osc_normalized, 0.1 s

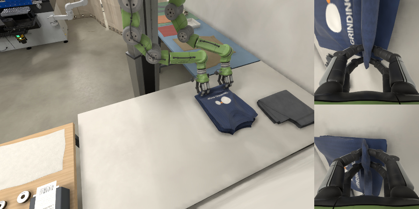R 464 52 72, 44 -18 -88, -82 33 -47, 3, tips 19 -11 145, 18 8 144, -18 12 145, -18 -8 144. L 537 232 72, 44 -18 -88, -82 33 -47, 4, tips 18 12 145, 18 -9 144, -18 -11 145, -18 9 144. Base. Camera 744 -664 817, -46 43 -78, 69 72 -1

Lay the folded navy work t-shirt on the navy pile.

[-0.005, 0.001, 0.003, 0.000, 0.000, 0.000, 0.99, 0.000, 0.000, 0.000, 0.000, 0.000, 0.000, 0.000, 0.000, 0.000, 0.000, 0.000, 0.000, -0.002, 0.005, -0.006, 0.000, 0.000, 0.000, 1.00, 0.000, 0.000, 0.000, 0.000, 0.000, 0.000, 0.000, 0.000, 0.000, 0.000, 0.000, 0.000, 0.000, 0.000, 0.000]
